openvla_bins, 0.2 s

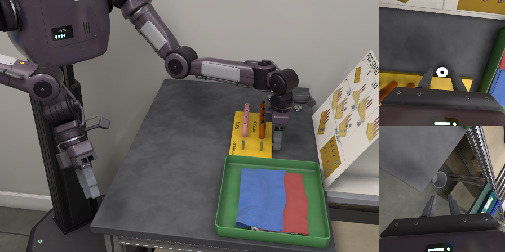R -231 157 1036, 33 94 7, 52 -12 -84, 31. L 278 49 1387, 0 86 51, -16 50 -85, 44. Base. Camera 1604, -1 -86 -51

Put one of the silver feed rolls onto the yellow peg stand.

128 128 128 128 128 128 73 128 131 130 128 128 128 103 128 128 128
